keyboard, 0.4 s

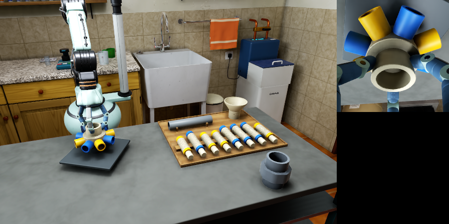R -296 460 815, 4 97 -25, 93 -13 -35, 50, tips 0 -33 146, 30 17 147, -28 17 146. Base. Camera 594, -1 44 90, 100 2 0

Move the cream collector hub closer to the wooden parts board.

> d1 f13 w5 x15
